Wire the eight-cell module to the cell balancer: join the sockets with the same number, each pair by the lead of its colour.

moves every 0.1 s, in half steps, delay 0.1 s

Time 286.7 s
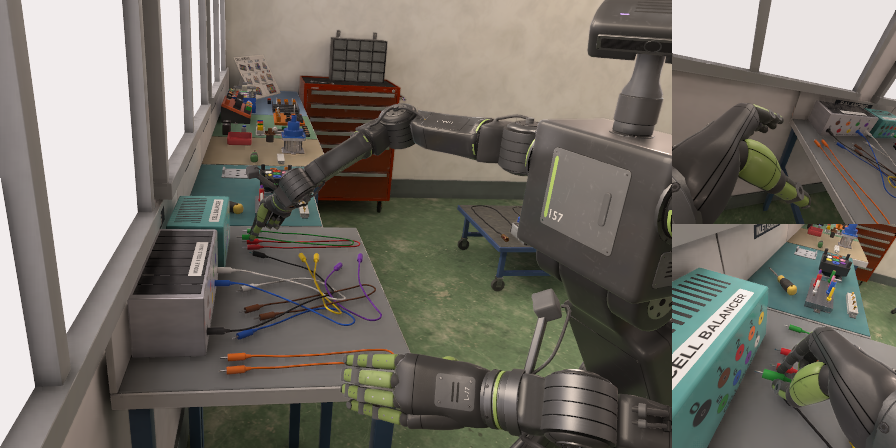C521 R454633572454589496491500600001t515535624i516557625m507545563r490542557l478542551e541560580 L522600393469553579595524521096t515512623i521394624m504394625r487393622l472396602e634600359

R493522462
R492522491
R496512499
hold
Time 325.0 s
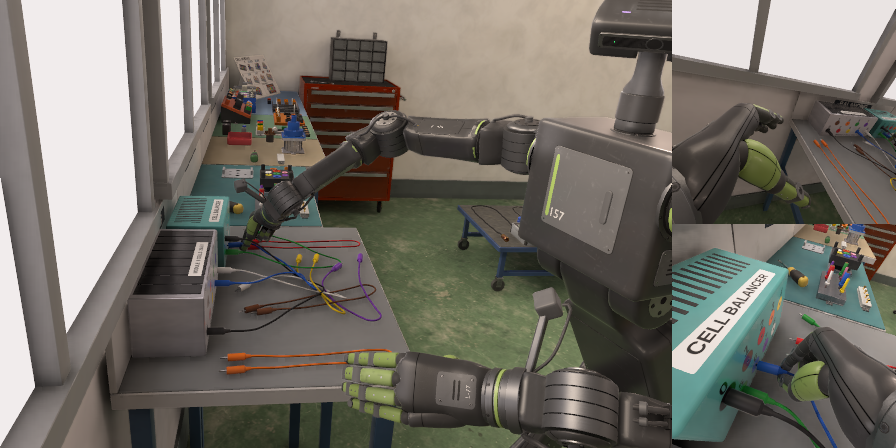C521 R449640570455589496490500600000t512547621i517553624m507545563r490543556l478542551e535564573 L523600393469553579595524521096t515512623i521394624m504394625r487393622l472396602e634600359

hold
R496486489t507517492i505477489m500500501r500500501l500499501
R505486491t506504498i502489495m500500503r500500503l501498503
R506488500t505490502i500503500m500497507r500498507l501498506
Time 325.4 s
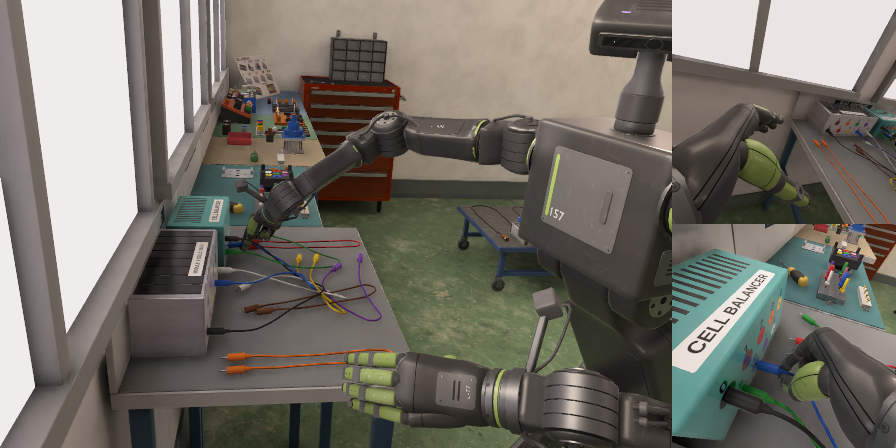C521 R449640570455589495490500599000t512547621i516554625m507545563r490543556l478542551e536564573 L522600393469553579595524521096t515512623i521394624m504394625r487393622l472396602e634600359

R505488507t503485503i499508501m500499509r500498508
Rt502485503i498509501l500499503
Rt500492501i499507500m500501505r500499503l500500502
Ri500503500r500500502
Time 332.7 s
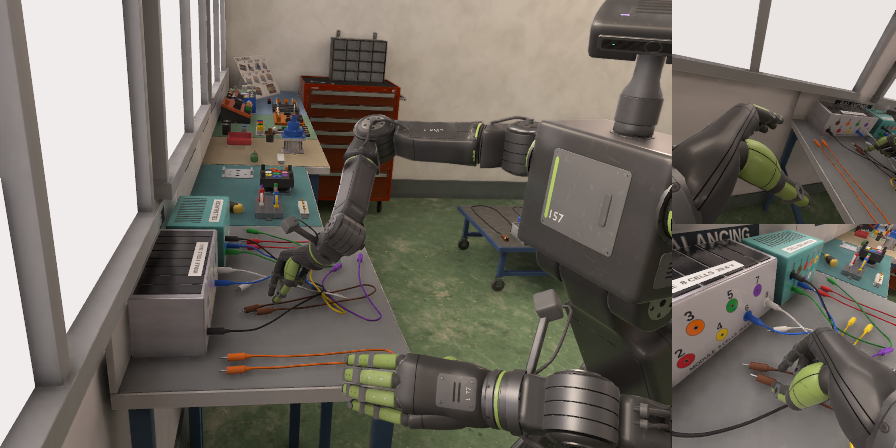C521 R474637505458589483463500593007t515531624i516562625m506544574r490540566l479539559e525563554 L523600393469553579595524521096t515512623i521394624m504394625r487393622l472396602e634600359

R490530497
R497524500
R502514501
hold
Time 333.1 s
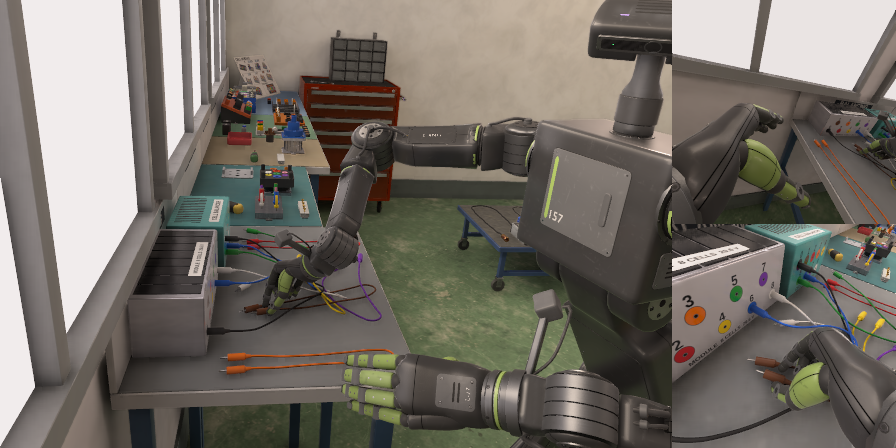C521 R472644505458589483463500593006t515531624i516562625m506544574r490540566l479539559e525567551 L523600393469553579595524521096t515512623i521394624m504394625r487393622l472396602e634600359

hold
hold
hold
R502502501t500501500i500499500
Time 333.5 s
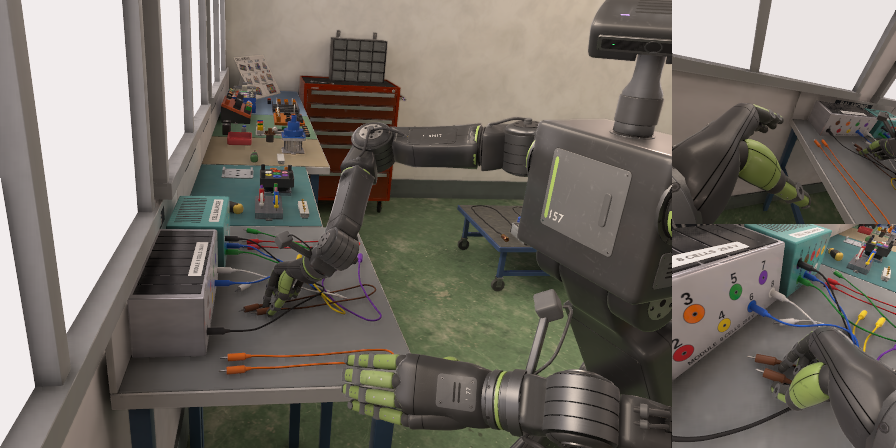C521 R472644504458589483463500593006t515531624i516562625m506544574r490540566l479539559e525567551 L523600393469553579595524521096t515512623i521394624m504394625r487393622l472396602e634600359

R503504503t500504500i500496500
R503506503
R500504503500502500500i500496500
R500504503t499505500i500501500
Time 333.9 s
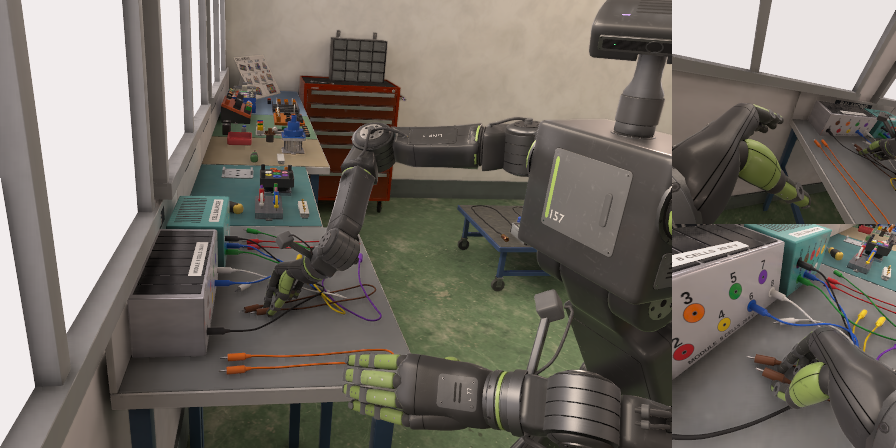C521 R472644504457589483463500593004t516533624i516559625m506544574r490540566l479539559e525567551 L523600393469553579595524521096t515512623i521394624m504394625r487393622l472396602e634600359

Rt500503499i501497499
Rt501510497i502490497m500500498r500500498l500501499
Rt501516494i502483494m500500497r500500497l501500497
Rt502519493i503483493m500500497l501500497
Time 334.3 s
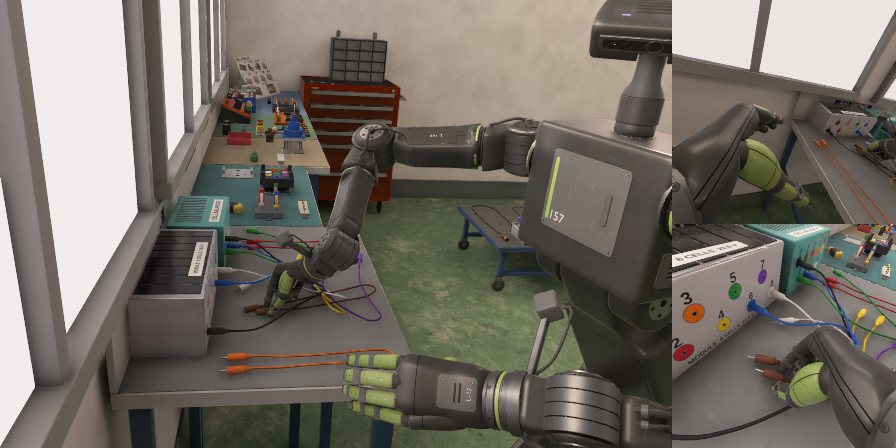C521 R472644504457589483464500593002t516534624i516557625m506544573r490540565l478539559e525567551 L523600393469553579595524521096t515512623i521394624m504394625r487393622l472396602e634600359

R502500504m500500497r500500497l501501497
R503492505m500500497r500500497l501501497
R506482505m500500497
R507474504t501512496i500489496m500500497r500500497l500500498
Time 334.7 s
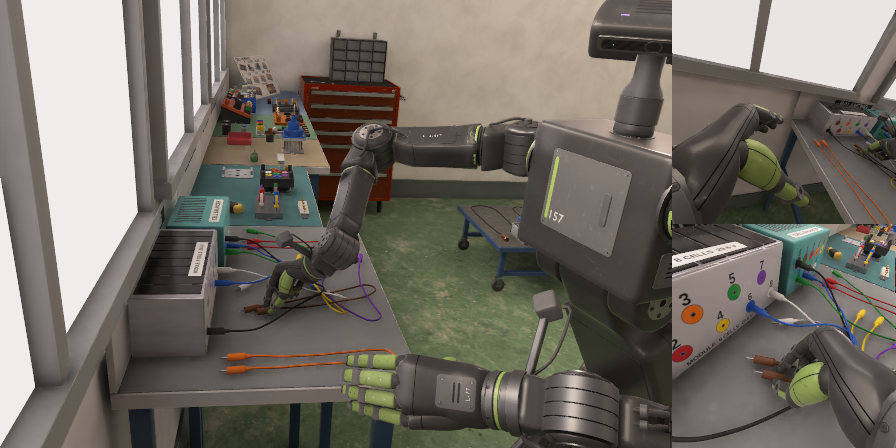C521 R473643505457589484464500593000t515535624i518557625m506544569r490540561l479540555e525567551 L522600393469553579595524521096t515512623i521394624m504394625r487393622l472396602e634600359

R507474504t501507498i499493498m500500497l500500498
R506482502t502507498m500500497r500501497l500500498
Rm500500497l500501498
R502498501m500500497
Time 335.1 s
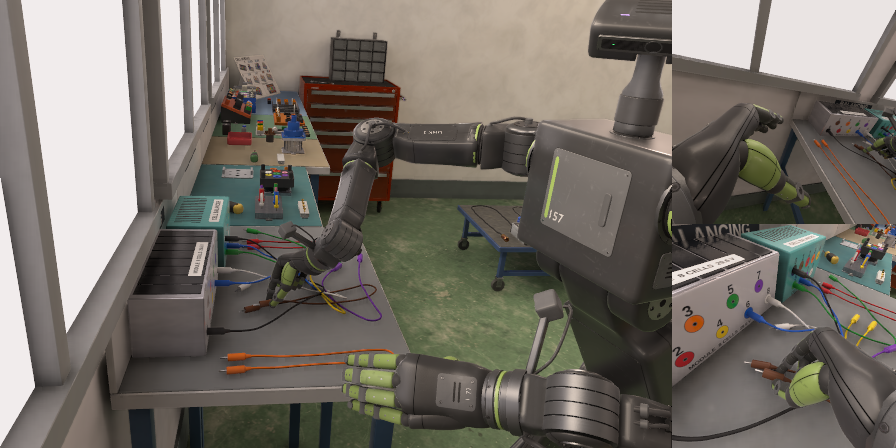C521 R474639505457589484464500593001t516535624i516558625m506544565r490540558l479540553e525565553 L523600393469553579595524521096t515512623i521394624m504394625r487393622l472396602e634600359

Rm500501498r500501499
R502496501
R503480503
R505456504500502500500r499501499l500501499
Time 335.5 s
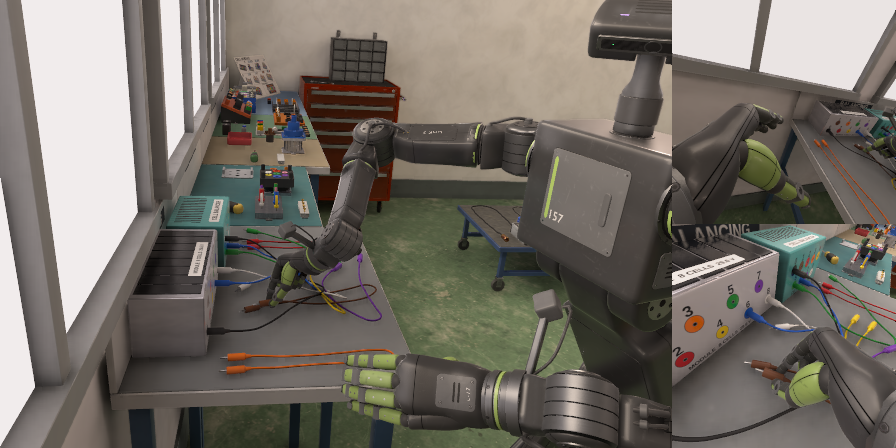C521 R474639505457589484464500593002t516535624i516558625m506545563r490541557l479541552e525565553 L523600393469553579595524521096t515512623i521394624m504394625r487393622l472396602e634600359

R505428510500504500500e504464517
R503412521500506500500e508454525
R490424549500510500500
R479448577500512500500
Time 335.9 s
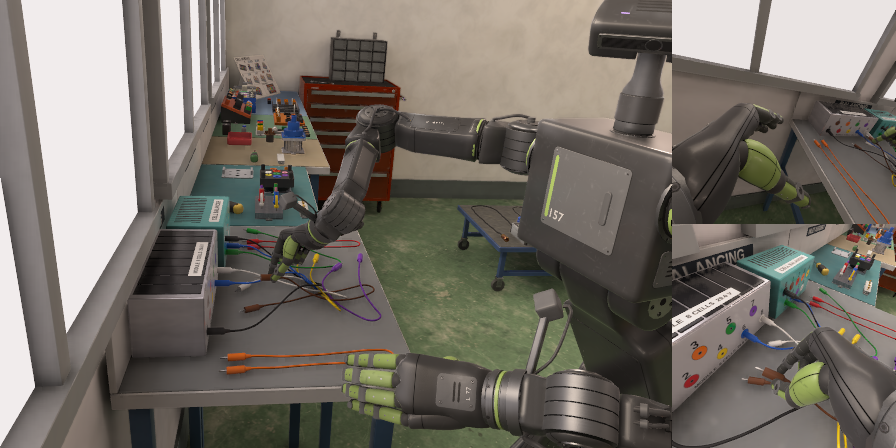C521 R474624508457589485467500594002t516535624i516558625m506545563r490542556l478542551e526558557 L523600393469553579595524521096t515512623i521394624m504394625r487393622l472396602e634600359

R471474596500512500500r500501500
R467490600500512500500t501509497i502490496
R465498602500512500500t500507498i501492497
R465498599500512500500
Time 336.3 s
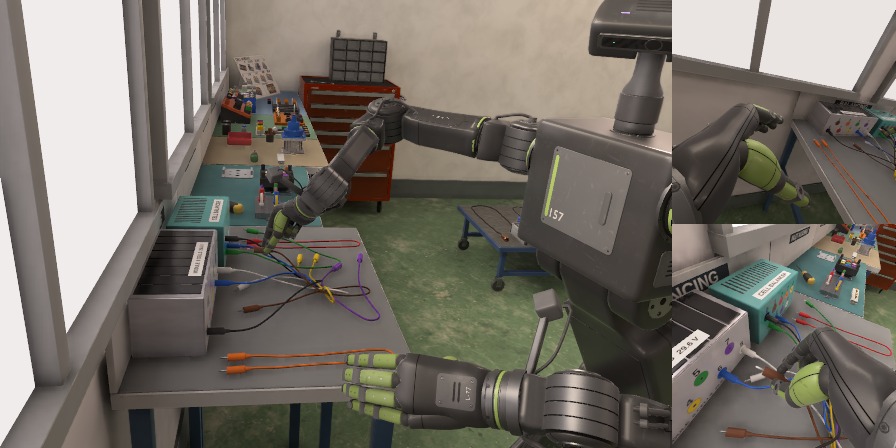C521 R467619529456589489476500597002t516535624i516557625m506545563r490543556l478542551e532555569 L523600393469553579595524521096t515512623i521394624m504394625r487393622l472396602e634600359

R465498599500512500500t500508498i501493498
R468498599502512501500
R468496599500512503500
R468498596499510502500
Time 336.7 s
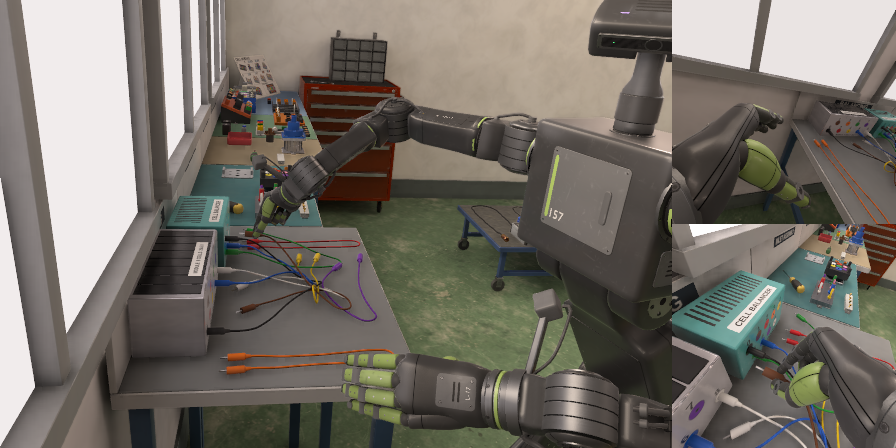C521 R459619550455589493485500599002t516535624i516557625m506545563r490543556l478542551e538556577 L523600393469553579595524521096t515512623i521394624m504394625r487393622l472396602e634600359

R469510582500508500500e505500507 Le496500499
R474522562502508501500
R481526531t500509497i502490496
R491528508t500511497i502489496
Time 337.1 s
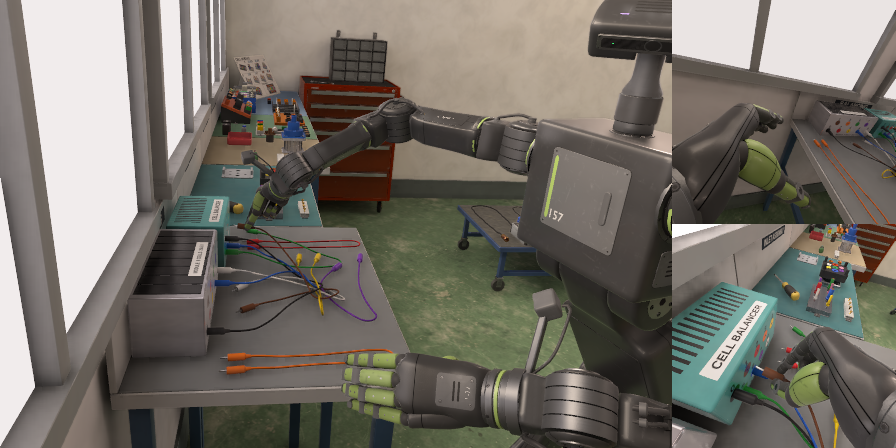C521 R452623567454589496491500600002t516535624i516558625m506545563r490543556l478542551e540557579 L523600393469553579595524521096t515512623i521394624m504394625r487393622l472396602e634600359

R496518499t500508498i501493498
Ri501493498
hold
Rt500507498
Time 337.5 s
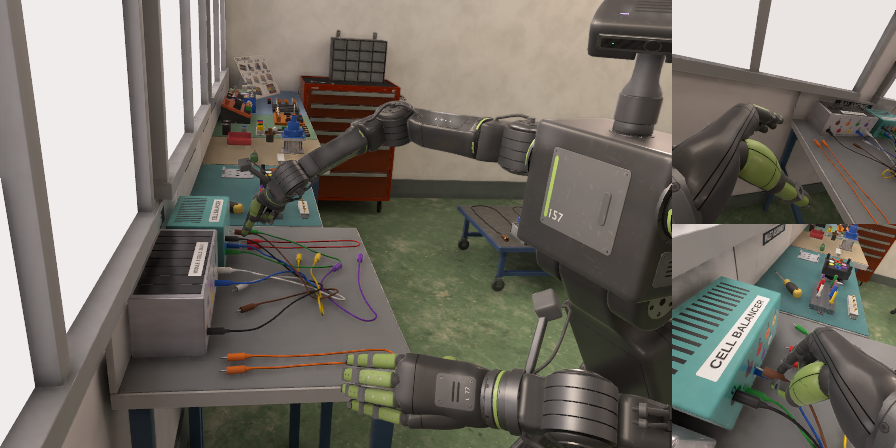C521 R451626567454589496491500600002t516535624i516558625m506545563r490543556l478542551e539558578 L522600393469553579595524521096t515512623i521394624m504394625r487393622l472396602e634600359

hold
hold
R504496498
hold
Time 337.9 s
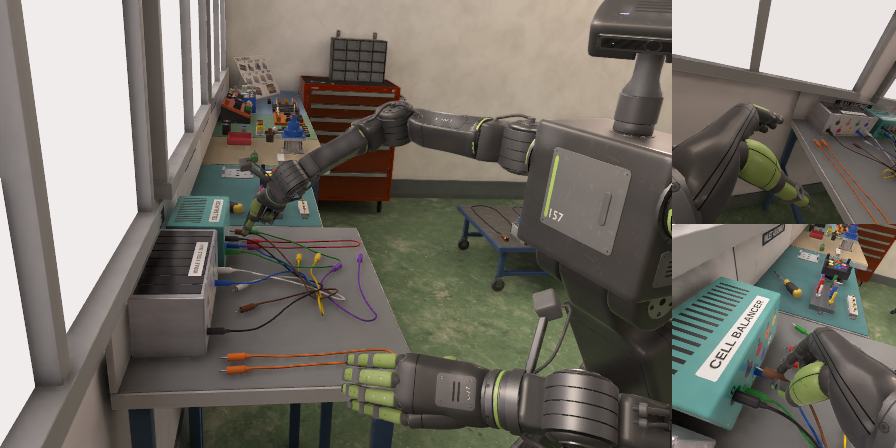C521 R451626567454589496491500600002t516535624i516558625m506545563r490543556l478542551e539558578 L523600393469553579595524521096t515512623i521394624m504394625r487393622l472396602e634600359

hold
hold
R495496496501492493500
R490496494502486489500
R487496494501490493500
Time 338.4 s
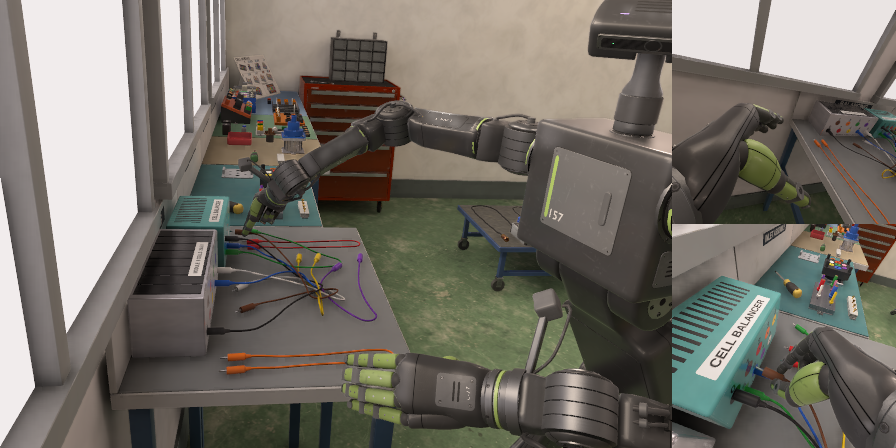C521 R451626567456590495489500599002t516535624i516558625m506545563r490543556l478542551e538558577 L523600393469553579595524521096t515512623i521394624m504394625r487393622l472396602e634600359

R490496497
R496496499
hold
hold
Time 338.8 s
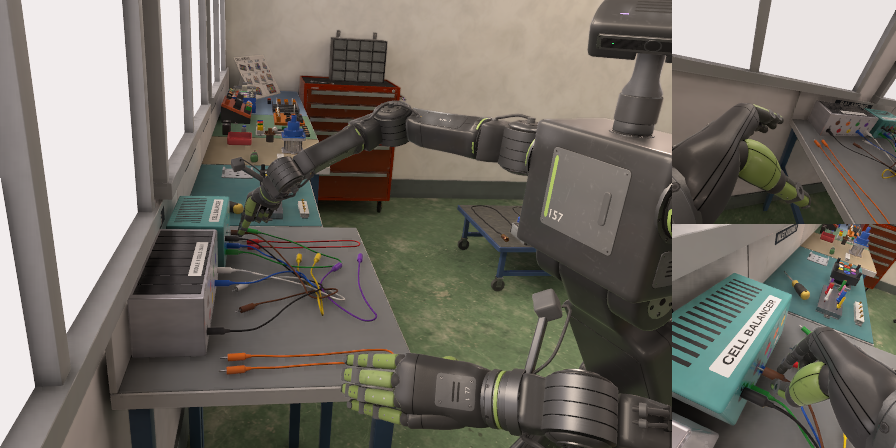C521 R449626566459591494485500599002t516535624i516558625m506545563r490543556l478542551e537558576 L522600393469553579595524521096t515512623i521394624m504394625r487393622l472396602e634600359

hold
hold
hold
R500498500
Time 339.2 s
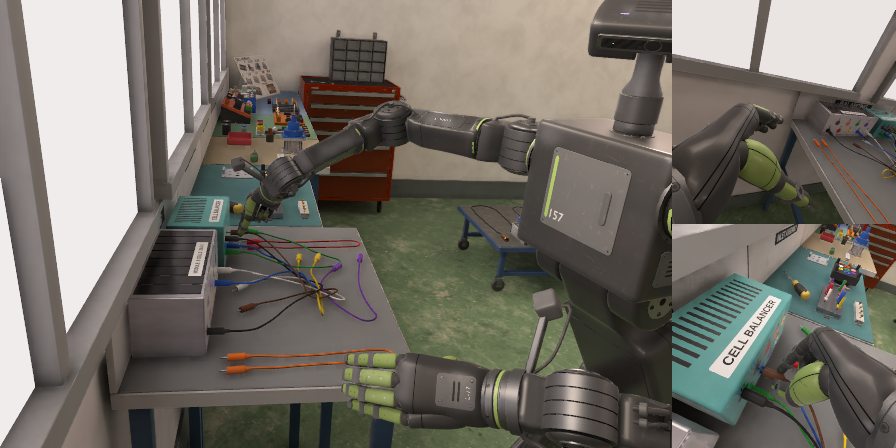C521 R449626566459591494485500599002t516535624i516558625m506545563r490543556l478542551e537558576 L523600393469553579595524521096t515512623i521394624m504394625r487393622l472396602e634600359

R497498500t500509497i501491497
R496498499i501490496
R496498499t501512496i502488495
R494498498t502514495i502486494
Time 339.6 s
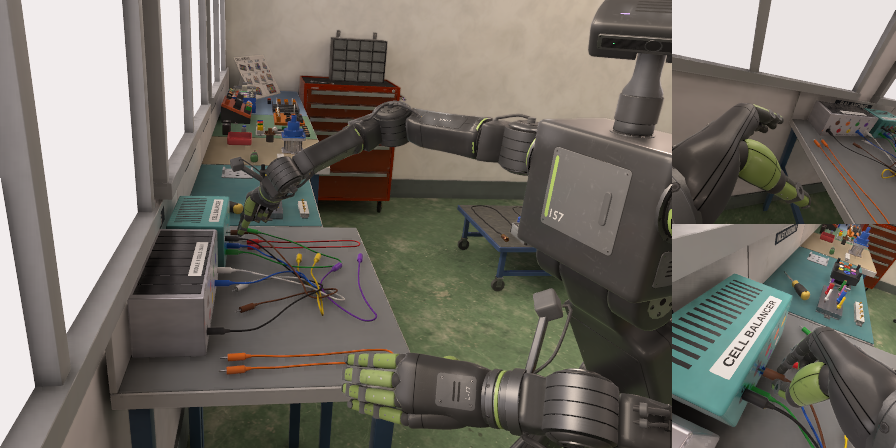C521 R448626566459591494485500599001t515535624i516557625m506545563r490543556l478542551e537558575 L523600393469553579595524521096t515512623i521394624m504394625r487393622l472396602e634600359

R493496496t503517494i503485494
R494496495t504518493i503483493
R494496495t505520492i504481492
Rt505521492i504480491
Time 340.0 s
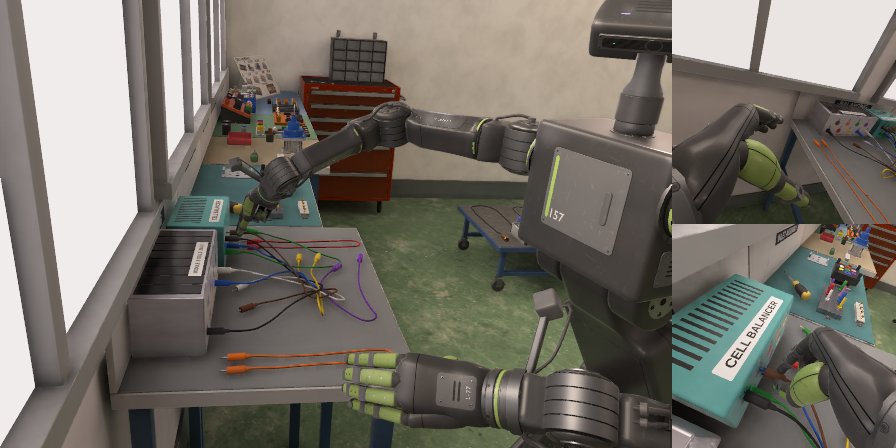C521 R447626566460591494485500599000t514536624i516557625m506545563r490543556l478542551e536558574 L523600393469553579595524521096t515512623i521394624m504394625r487393622l472396602e634600359

Ri501479490
Rt501510496i498488494
hold
R500502497m500499501r500500501l500499501
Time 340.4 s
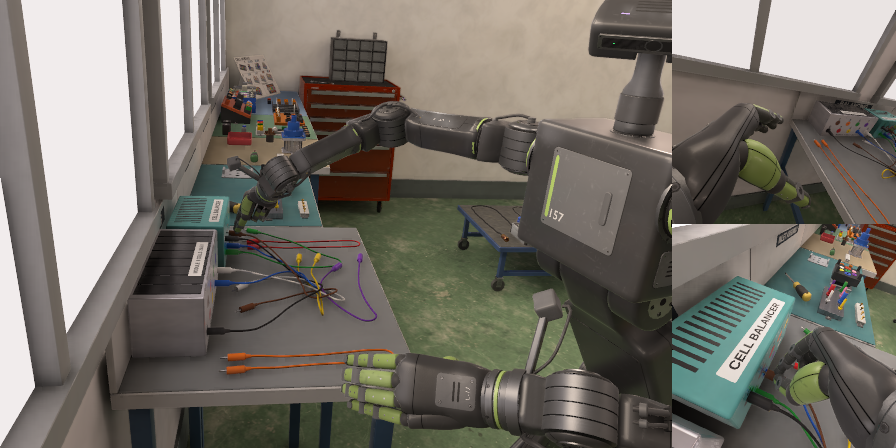C521 R447625566459591494485500599000t516542622i520553624m506545563r490543556l478542551e536558574 L523600393469553579595524521096t515512623i521394624m504394625r487393622l472396602e634600359

Rt501508497i500489495m500499502
R504502498t500501499i499496498m500499505r500498504l501499503
R510504498t500493502i497506501m500498508r500496505l501498506
R517506502499502502500t500490503i497509502m500499508r500499505l501499504
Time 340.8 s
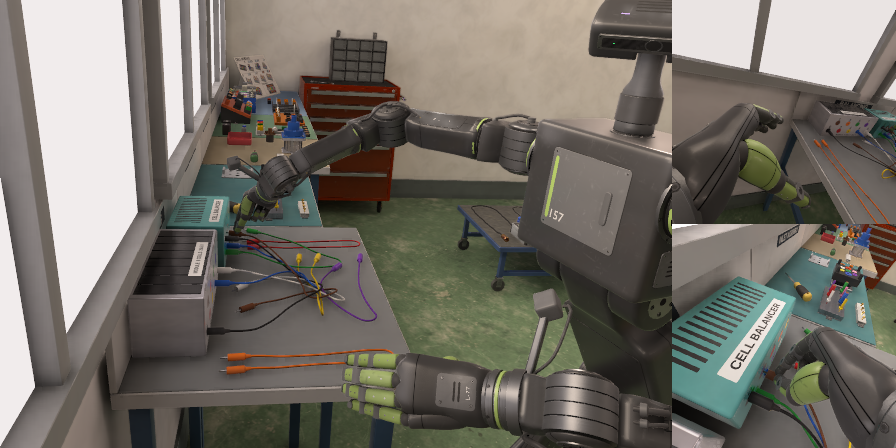C521 R446625565459591494485500599000t515542622i518553624m506544565r490542558l478541552e536558574 L523600393469553579595524521096t515512623i521394624m504394625r487393622l472396602e634600359

R523508501498506506500t499489503i497509502r500500503
R524508502499506507500i498507501r500500502l500500502
R519502503500504506500t500498500i500502500m500501501r500500502
Rr500500502
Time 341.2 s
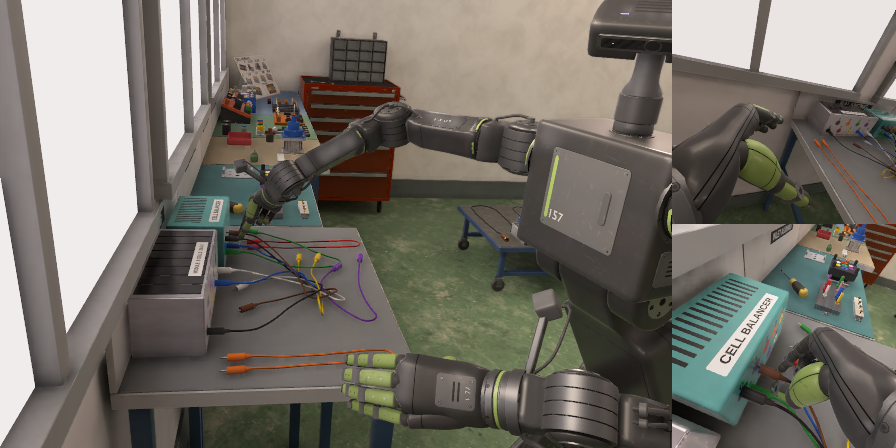C521 R450627565456589494488500599007t515531625i515563626m506543573r490540563l479540557e538559577 L522600393469553579595524521096t515512623i521394624m504394625r487393622l472396602e634600359

Ri500499500m500500501r500500502l500500502
Rr500500502
hold
Rt500505500i501495500
R501500498
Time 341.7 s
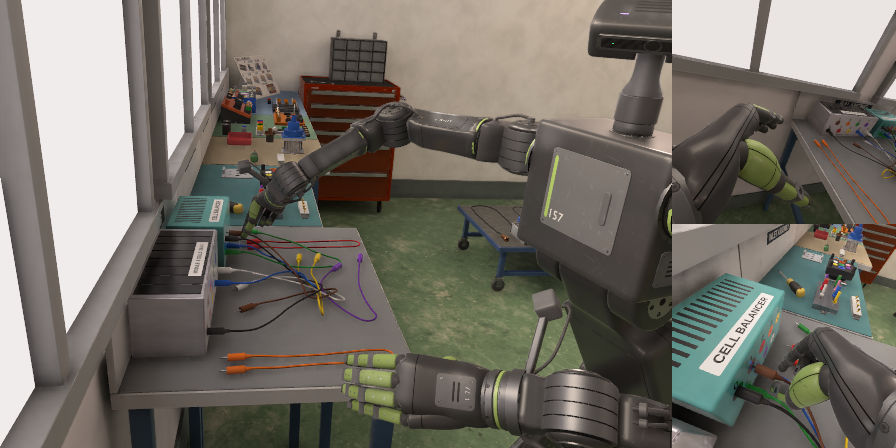C521 R451627566455589495488500599007t515531624i515562626m506543574r490540566l478539559e538559577 L522600393469553579595524521096t515512623i521394624m504394625r487393622l472396602e634600359

R501500498499502502500t500505500i501494500
Rt500505500i500495500
Rt500501500i500495500
Rt501505498i501494498m500500499
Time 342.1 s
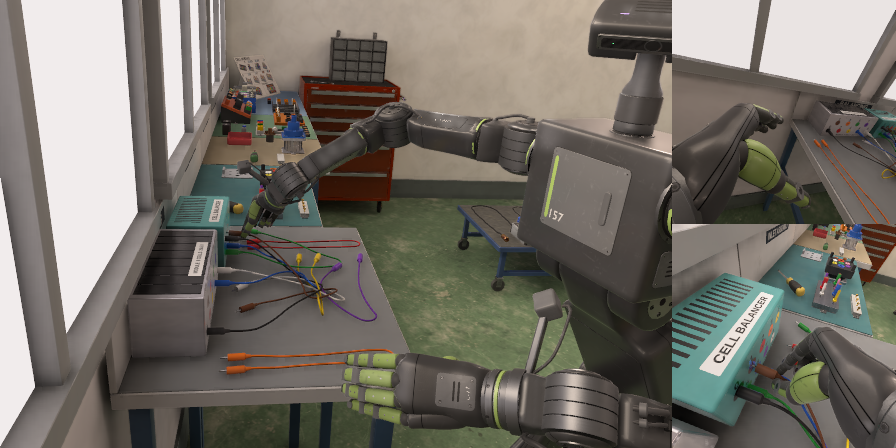C521 R451628566454589495489501599000t515536625i516557626m506543574r490540566l478539559e538559577 L523600393469553579595524521096t515512623i521394624m504394625r487393622l472396602e634600359

Rt501513495i502487494m500500497r500500497l501500498
Rt502521491i504482491
R501496498t502522492i504480491m500500497r500500497l501500497
R497494497t502522491i502478490m500500497r500500497
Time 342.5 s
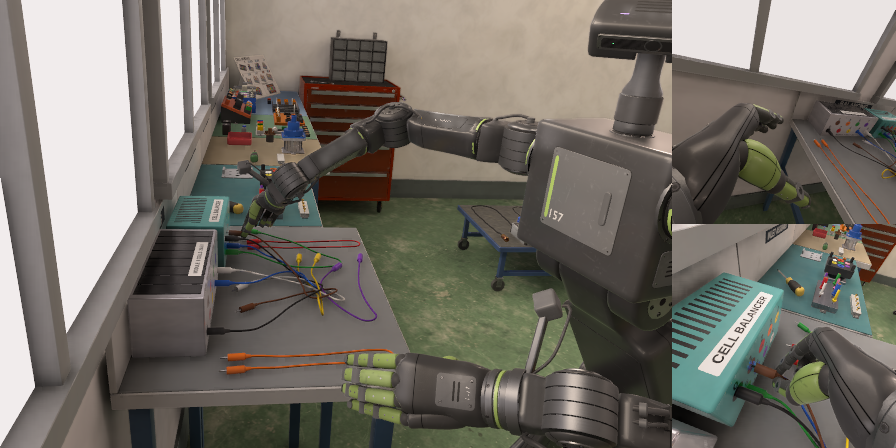C521 R451628566455589495490500599000t516538624i521555625m506543572r490540564l479540558e538559577 L523600393469553579595524521096t515512623i521394624m504394625r487393622l472396602e634600359

R491492492t501524490i499476489m500500497r500500497l501500498
R492492491t504526488i504473486m500500497r500500497l500500498
R492492491m500500497r500500497l500500498
Rm500500497l500500498
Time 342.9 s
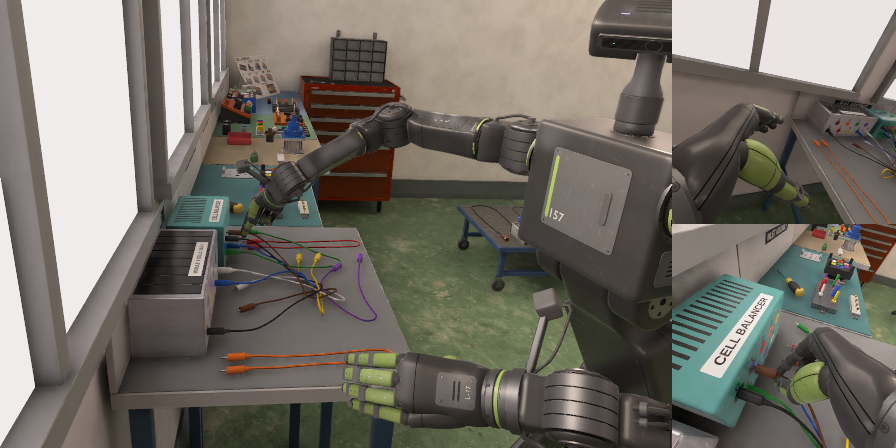C521 R450627566455589495490500600000t513540624i517555625m506544568r490540560l479540555e538559576 L523600393469553579595524521096t515512623i521394624m504394625r487393622l472396602e634600359

Rm500500497r500501497l500501498
hold
Rm500501497l500501498
R492496491
R491494489r500501499l500501499
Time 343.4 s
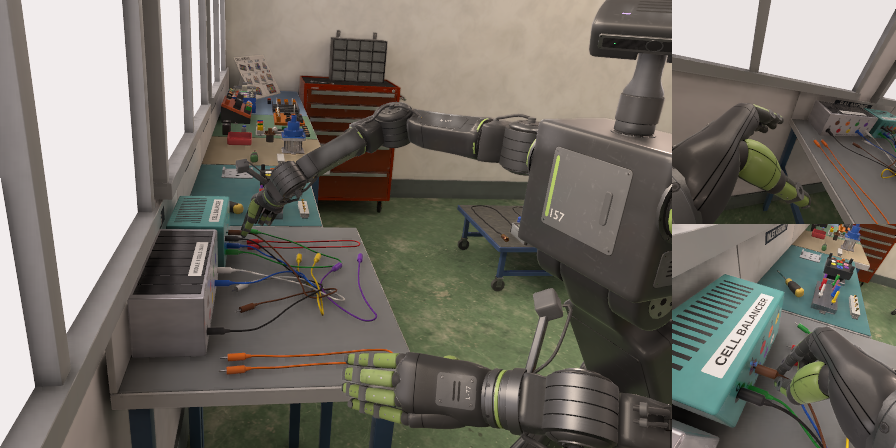C521 R450627566455589495490500600000t513540623i516555625m507544564r490541557l478541552e537559576 L523600393469553579595524521096t515512623i521394624m504394625r487393622l472396602e634600359

R488494490
R486494488
R483496486r499501499
R480496486500496503500
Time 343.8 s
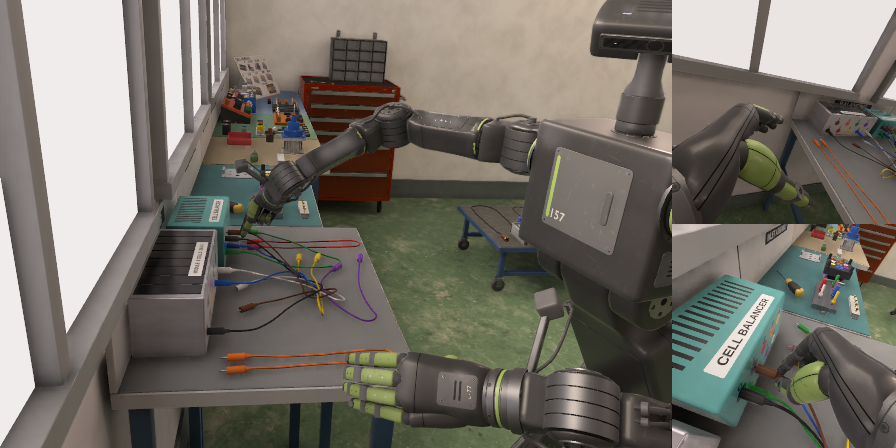C521 R450627565455589496491500600000t513540623i516555625m507545563r490542556l478542551e537559575 L523600393469553579595524521096t515512623i521394624m504394625r487393622l472396602e634600359

hold
R486496488
hold
hold
R497496495t505523490i505475488m500500501r500501501
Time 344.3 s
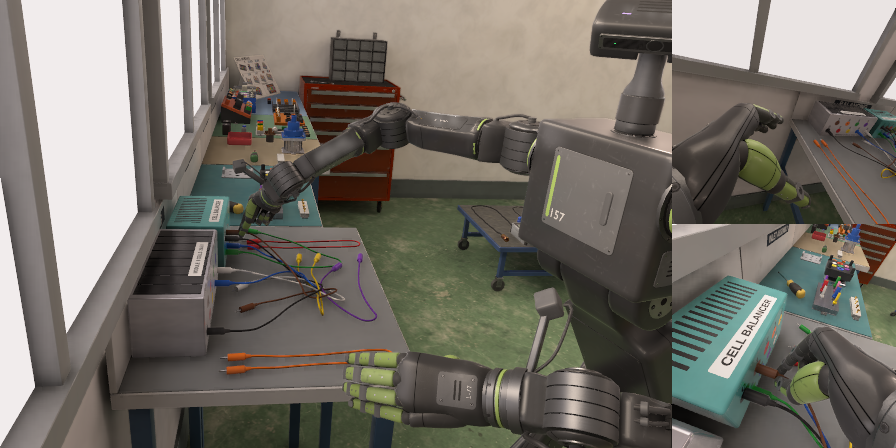C521 R449627565455589496490499600000t513540623i516556625m507545563r490542556l478542551e536559574 L523600393469553579595524521096t515512623i521394624m504394625r487393622l472396602e634600359

R506496500t503511495i502487494m500498503r500500503l501499503
R510482501t502497500i500501499m500500506r500498508l501497505
R516466506t501492501i499506500m500499506r500499506l500498504
R531456529500496500500t500491501i499506500r500499503
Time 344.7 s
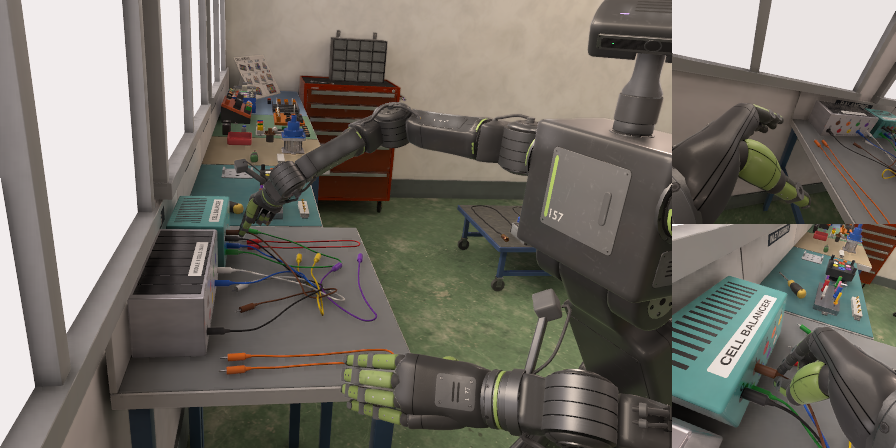C521 R449626565455589495489500599000t514539623i516557625m507543566r490542559l479540554e537559576 L522600393469553579595524521096t515512623i521394624m504394625r487393622l472396602e634600359

R544462559500492500500t500493501m500500502r500500502l500500502
R547480577500492500500i500502500m500500502r500500502
R542502580498492499500m500500502r500500502
R531526566498492499500m500500502r500500502l501500502
